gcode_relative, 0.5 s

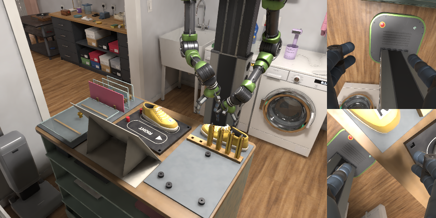R 336 76 977, 14 -10 -99, 81 -56 17, 96, tips 0 -57 146, 12 56 147, -12 56 147. L 185 143 828, 0 0 -100, 0 -100 0, 83, tips 0 51 145, 12 -49 147, -12 -50 146. Base. Camera 1414 562 1748, -67 -49 -55, -59 81 0

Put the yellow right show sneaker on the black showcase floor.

T1 G91 G1 X45.7 Y112.7 Z23.3 A-2.5 B-4.4 C24.3 S96.5
T2 G91 G1 X0.3 Y0.7 Z-0.2 A0.0 B0.0 C0.0 S83.5
